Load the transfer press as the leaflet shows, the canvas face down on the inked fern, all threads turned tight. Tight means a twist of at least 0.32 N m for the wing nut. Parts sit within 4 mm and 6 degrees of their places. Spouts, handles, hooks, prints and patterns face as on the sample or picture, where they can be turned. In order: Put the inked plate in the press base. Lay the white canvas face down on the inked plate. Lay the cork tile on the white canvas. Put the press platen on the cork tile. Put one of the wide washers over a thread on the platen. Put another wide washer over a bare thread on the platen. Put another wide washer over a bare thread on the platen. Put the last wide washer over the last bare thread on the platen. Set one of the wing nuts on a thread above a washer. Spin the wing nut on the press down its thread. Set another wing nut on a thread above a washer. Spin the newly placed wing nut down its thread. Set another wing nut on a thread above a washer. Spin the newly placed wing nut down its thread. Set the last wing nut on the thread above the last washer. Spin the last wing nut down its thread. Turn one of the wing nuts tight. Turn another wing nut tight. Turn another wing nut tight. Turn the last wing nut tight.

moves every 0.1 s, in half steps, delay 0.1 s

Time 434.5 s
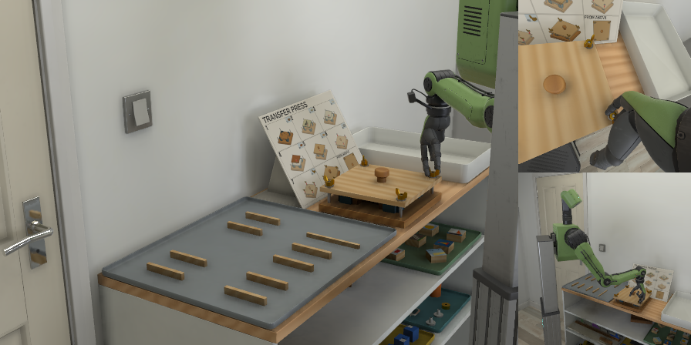C518 R609659747511581443484559579048t515508624i518603623m506540564r491588622e636610688

R516466499502446499500i500497500r500493499
R512460498504458499500i503493501r496502499
R510466497504470499500r494510500
R506482500502484499500r497510500
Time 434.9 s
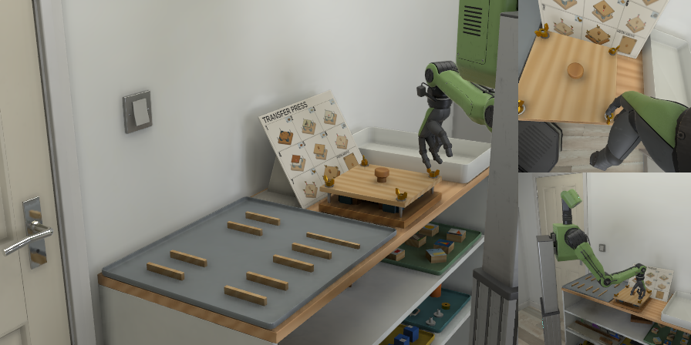C518 R612651747529582451459557572046t515508624i519599623m506540564r488587621e636609689

R503494501
hold
hold
hold
